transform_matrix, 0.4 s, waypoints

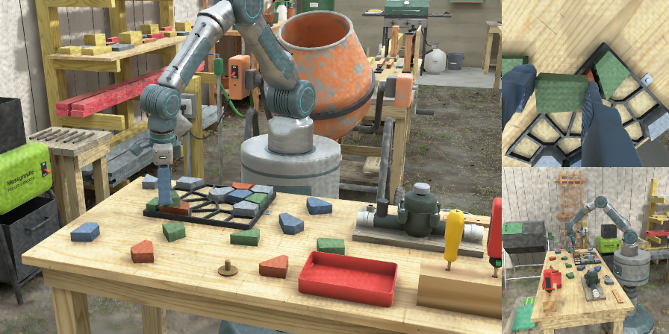R 490 -317 83, -14 -4 -99, -97 -22 14, 59. Base. Camera 1851 46 625, -94 -9 -33, -10 100 -1
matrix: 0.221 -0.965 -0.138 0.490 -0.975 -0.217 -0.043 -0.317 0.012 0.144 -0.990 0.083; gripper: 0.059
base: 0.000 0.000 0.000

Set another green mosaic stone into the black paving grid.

matrix: 0.740 -0.667 -0.088 0.503 -0.673 -0.732 -0.109 -0.208 0.008 0.140 -0.990 0.083; gripper: 0.049
